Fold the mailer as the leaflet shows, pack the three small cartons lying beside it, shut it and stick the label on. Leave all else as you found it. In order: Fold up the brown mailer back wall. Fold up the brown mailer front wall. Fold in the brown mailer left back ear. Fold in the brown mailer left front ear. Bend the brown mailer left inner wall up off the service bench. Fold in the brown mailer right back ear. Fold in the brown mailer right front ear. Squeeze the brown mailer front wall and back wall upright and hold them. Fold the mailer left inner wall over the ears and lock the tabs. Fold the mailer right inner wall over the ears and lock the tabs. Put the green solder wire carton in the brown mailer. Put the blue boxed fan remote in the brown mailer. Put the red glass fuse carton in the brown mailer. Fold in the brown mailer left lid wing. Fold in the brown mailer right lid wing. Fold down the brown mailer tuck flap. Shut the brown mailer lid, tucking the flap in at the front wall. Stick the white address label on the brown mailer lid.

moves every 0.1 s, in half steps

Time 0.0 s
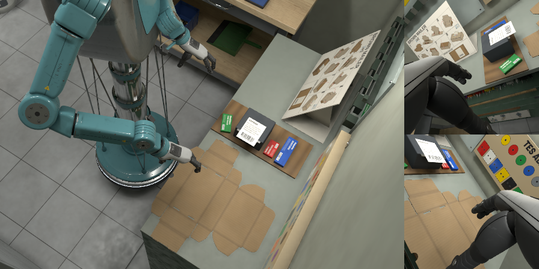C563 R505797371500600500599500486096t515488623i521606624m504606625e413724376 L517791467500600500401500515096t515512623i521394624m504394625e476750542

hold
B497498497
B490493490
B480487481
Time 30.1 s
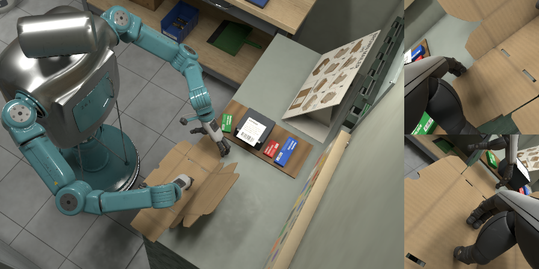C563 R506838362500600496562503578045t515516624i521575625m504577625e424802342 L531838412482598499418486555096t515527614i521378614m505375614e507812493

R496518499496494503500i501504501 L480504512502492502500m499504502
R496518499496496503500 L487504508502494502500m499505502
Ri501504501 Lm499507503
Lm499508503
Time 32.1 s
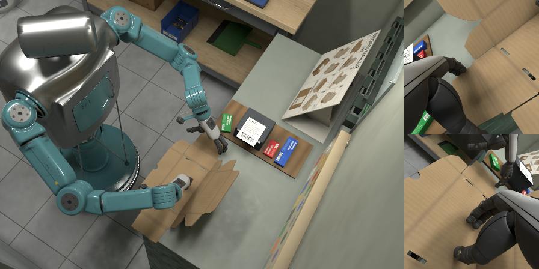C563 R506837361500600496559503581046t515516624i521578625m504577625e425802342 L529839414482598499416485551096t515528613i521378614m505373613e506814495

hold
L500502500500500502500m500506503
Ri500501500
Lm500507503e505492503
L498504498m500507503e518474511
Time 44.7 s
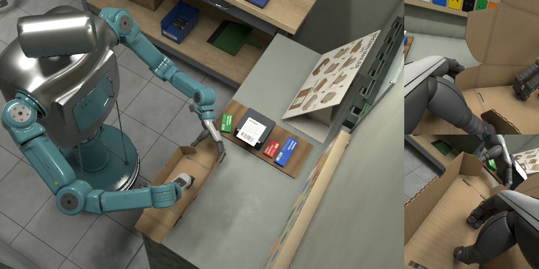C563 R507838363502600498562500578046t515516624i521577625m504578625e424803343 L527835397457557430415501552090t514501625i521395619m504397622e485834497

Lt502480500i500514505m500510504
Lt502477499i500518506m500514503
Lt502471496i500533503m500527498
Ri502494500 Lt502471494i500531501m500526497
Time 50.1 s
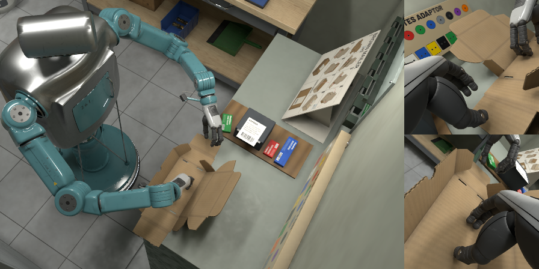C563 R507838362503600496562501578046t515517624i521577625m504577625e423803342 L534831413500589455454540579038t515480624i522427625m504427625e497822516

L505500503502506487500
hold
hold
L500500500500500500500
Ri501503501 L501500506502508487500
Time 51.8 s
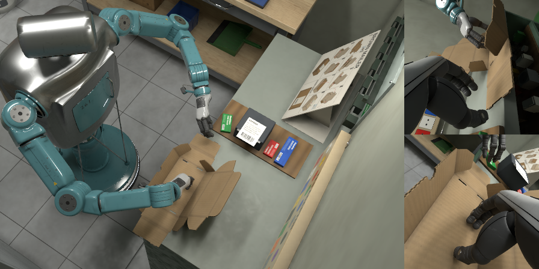C563 R507838362503600496562501578046t515517624i521577625m504577625e423803342 L533831423545577455520540589038t515480624i522427625m504427625e497812533

L472514526504518467500
L467516529504518467500
L461520530504518469500
L459524530506518468500
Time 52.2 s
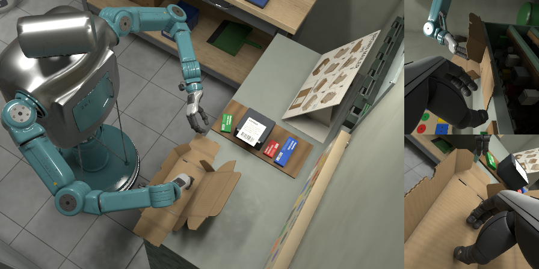C563 R507838362503600496562501578046t515517624i521577625m504577625e423803342 L527833429556566450541530586038t515480624i522427625m504427625e493807542

L464526527506518468500
L477540520504518467500
L492554512504518469500
L510558500505516473500
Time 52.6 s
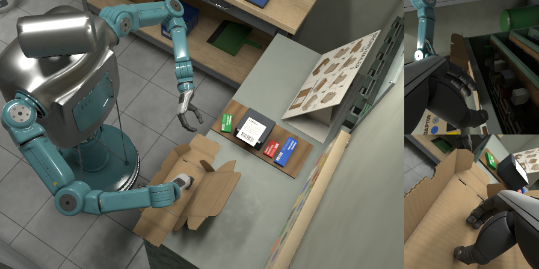C563 R507838362503600496562501578046t515517624i521577625m504577625e423803342 L521841433564553445557516581038t515480624i522427625m504427625e491804547

L528552489504512479500
L539534481501508486500
L544516475501504494500
L529504482502502498500
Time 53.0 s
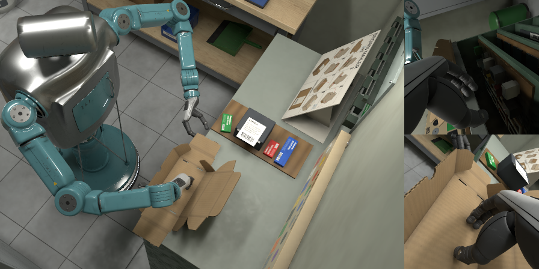C563 R507838362503600496562501578046t515517624i521577625m504577625e423803342 L528848430566546441563507577038t515480624i522427625m504427625e498800541

L513500494
hold
hold
Ri501502501
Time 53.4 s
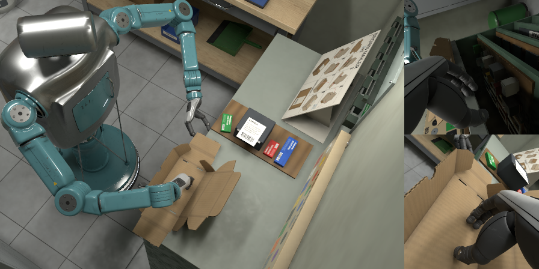C563 R507838362503600496562501578046t515517624i521577625m504577625e423803342 L530848429566547441564507577037t516479624i522427625m504426625e500799540

L502500512t499502500i500498500m500499500
L502498534t499502501
L494484544505498505500
L482458532510494510500
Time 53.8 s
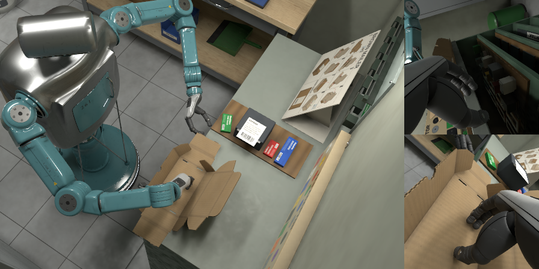C563 R507838362503600496562501578045t515517624i521577625m504577625e423803342 L530846435566548442563507577040t515481625i522425625m504426625e500793544

L470440514515492516500
L457438490518490519500
Ri502503501 L447442465520488523500
L440458440523486524500
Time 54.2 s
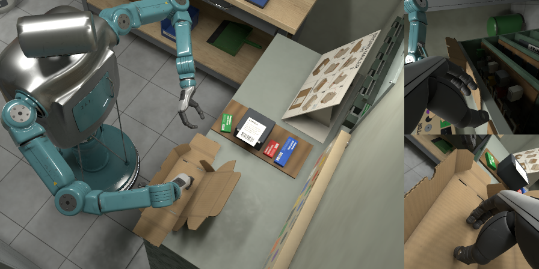C563 R507838362503600496562501578045t515517624i521577625m504577625e423803342 L520834434562563453557505582041t515481625i522425625m504426625e497796545

L439480424522486522500
L443510415520488521500
L458528418518490521500
L491516441519494523500
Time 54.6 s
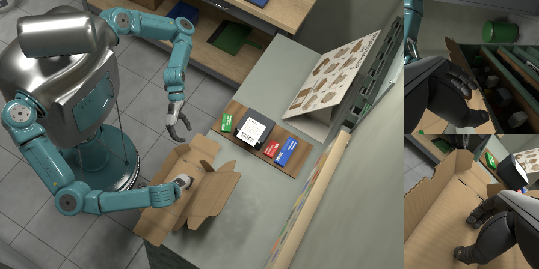C563 R507838362503600496562501578046t515517624i521577626m504577625e424803342 L509835418554578469549501587041t515481625i522425625m504426625e503811522

L521494461519498527500
L531482470518500529500
Ri501503501 L528480466516500530500
L521482459516500530500
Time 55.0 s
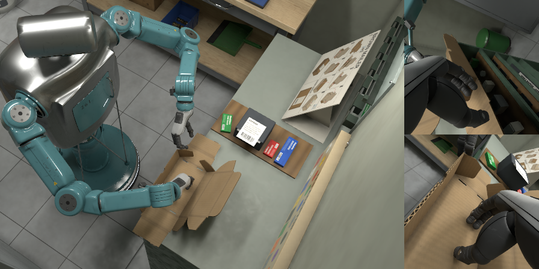C563 R507838362503600496562501578045t515517624i521577626m504577625e424803342 L513833411538590480548499587040t515481625i522425625m504427625e509807509

L514484455515500528500
L503488453515500528500
L496494454515500528500m500498501
L486500458515500526500
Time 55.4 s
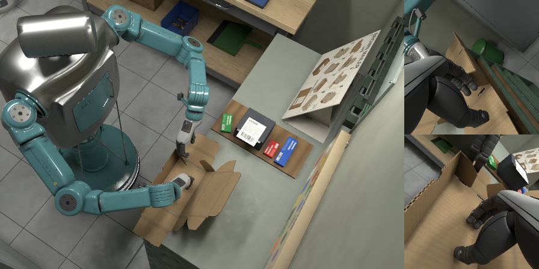C563 R507838362503600496562501578045t515517624i521577626m504577625e423803342 L513830403518598490549500587040t515481625i522427625m504426625e512804494

L479504463515500524500i499499501
L472510471512500518500i499499501
Ri501504500 L469512477506500513500
L481508487t500499499
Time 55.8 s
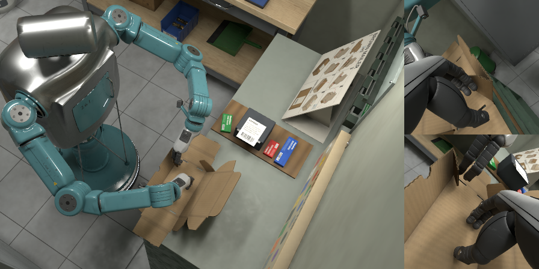C563 R507838362503600496562501578046t515517624i521577626m504577625e423803342 L507831397504600498549500587040t515481625i520427626m504425626e511803484

L497498496500498502500i500498500
L514470501
L526442507i501498500
L523428516
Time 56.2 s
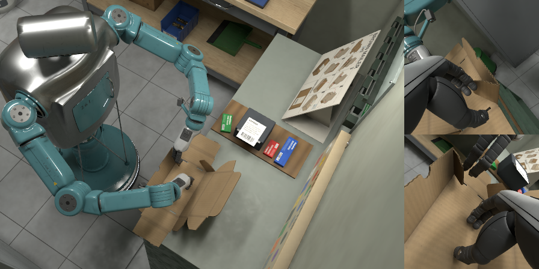C563 R507838362503600496562501578046t515517624i521578625m504577625e423803342 L508825397503600498549500587040t515480624i521425626m504425626e512800483

L516434521i501500500
L509460515i500501500
L505486505
Ri502503501
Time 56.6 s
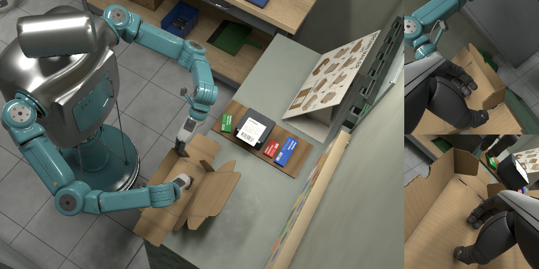C563 R507838362503600496562501578046t515517624i521578625m504577625e423803342 L510816400504600498549500587040t515480624i521425626m504425626e514796485

Ri502503502
Ri502502502
hold
hold
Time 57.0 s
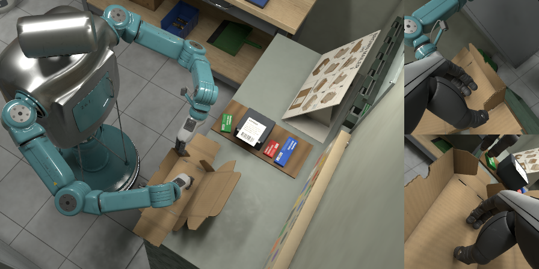C563 R507838362503600496562501578045t515517624i521577626m504577625e423803342 L510816400504600498549500587040t515480624i521426626m504425626e514796485

L507506515495502493500
L513512536486502480500
L518514554479502473500
Ri501503500 L519514558478504471500
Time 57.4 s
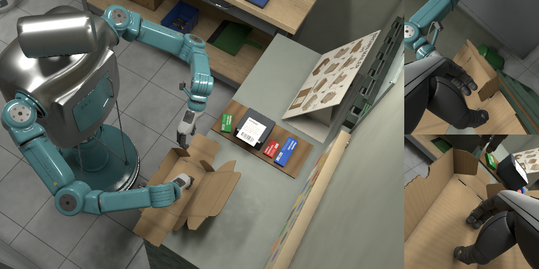C563 R507838362503600496562501578045t515517624i521577626m504577625e423803342 L513818408518598487550502587040t515480624i521426626m504425626e514799495

L518516556478504471500
L516520552478504470500
L511524549478504470500
L504530544478504471500
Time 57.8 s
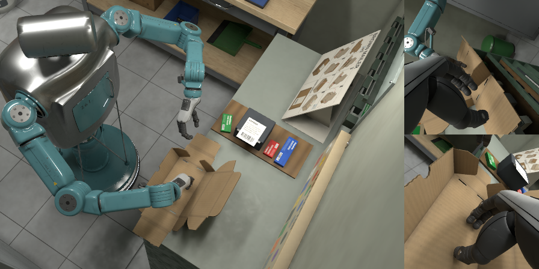C563 R507838362503600496562501578046t515517624i521577625m504577625e423803342 L516821418538588471553505585040t515480624i521426626m504425626e510803514

L499536541478502471500
L495540538478502471500
L492540536478504471500
L492540536478504471500
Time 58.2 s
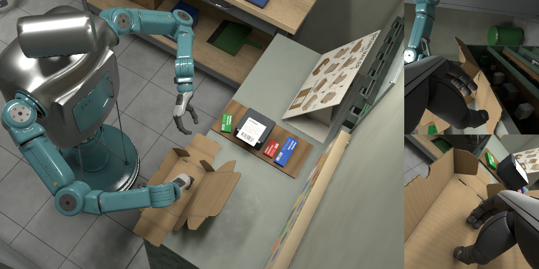C563 R507838362503600496562501578046t515517624i521577625m504577625e423803342 L516829426554573458556506583040t515480624i521426626m504425626e501806532

L496548533478504471500
L499556527480504471500
L507566517481502475500
L516576509484502481500
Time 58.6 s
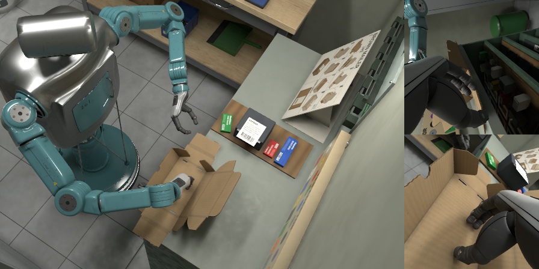C563 R507838362503600496562501578046t515517624i521577625m504577625e423803342 L516840430566554447559507581040t515480624i521426626m504425626e491808544

L526568499489502484500
L535548489492502489500
Ri501503501 L541526480
L548506475500500498500
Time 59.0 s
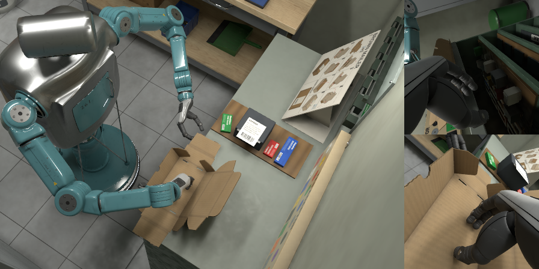C563 R507838362503600496562501578046t515517624i521577625m504577625e423803342 L524848428568547444560507579040t515480624i521426626m504425626e491810542

L538478477498502502500
L521454484494506509500
L508440490490508512500
L504436489488508514500m499501499
